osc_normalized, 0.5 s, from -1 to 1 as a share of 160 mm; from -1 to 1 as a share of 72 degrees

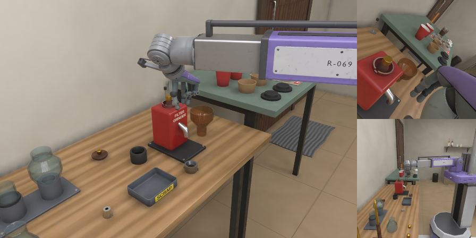R 671 -33 226, 0 1 -100, -8 -100 -1, 32, tips 15 23 122, 24 70 123, 6 70 123, -9 31 78, -18 32 70. Base. Camera 241 734 620, 45 -77 -46, -87 -49 -3

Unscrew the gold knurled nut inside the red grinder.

[0.463, -0.348, 0.097, -0.002, 0.001, -0.248, 0.33, 0.000, 0.000, 0.000, 0.000, 0.000, 0.000, 0.000, 0.000, 0.000, 0.000, 0.000, 0.000, 0.000, 0.000, 0.000, 0.000, 0.000, 0.000]
